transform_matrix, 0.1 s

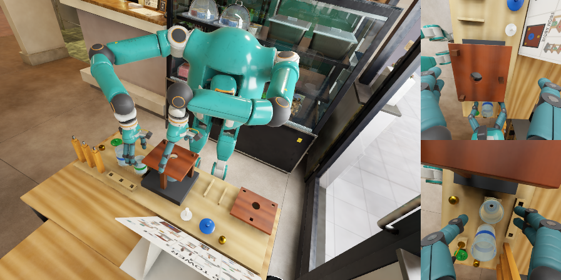R 438 -241 129, -1 14 -99, 100 6 0, 81, tips 0 -50 146, 12 48 147, -12 48 147. L 472 -66 237, 1 0 -100, 98 -18 1, 126, tips 0 90 136, 12 -88 137, -12 -88 137. Base. Camera 923 95 751, -74 -9 -67, -25 96 15
right matrix: -0.059 0.998 -0.008 0.438 0.988 0.060 0.141 -0.241 0.141 0.001 -0.990 0.129; gripper: 0.081; thumb: 0.000 -0.050 0.146; index: 0.012 0.048 0.147; middle: -0.012 0.048 0.147
left matrix: 0.178 0.984 0.006 0.472 0.984 -0.178 -0.002 -0.066 -0.001 0.006 -1.000 0.237; gripper: 0.126; thumb: 0.000 0.090 0.136; index: 0.012 -0.088 0.137; middle: -0.012 -0.088 0.137
base: 0.000 0.000 0.000

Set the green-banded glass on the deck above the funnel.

right matrix: -0.060 0.998 -0.010 0.438 0.988 0.061 0.140 -0.241 0.140 -0.001 -0.990 0.124; gripper: 0.082; index: 0.012 0.049 0.146; middle: -0.012 0.049 0.147
left matrix: 0.186 0.983 0.006 0.510 0.983 -0.186 -0.002 -0.032 -0.001 0.006 -1.000 0.224; middle: -0.012 -0.088 0.138
